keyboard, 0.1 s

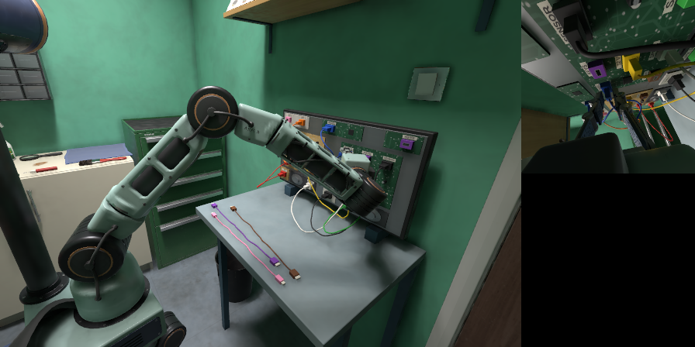R 273 226 731, 17 -1 99, 0 100 1, 22. Base. Camera 488, 1 37 93, 100 -2 0

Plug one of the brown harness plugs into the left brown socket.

> a3 s14
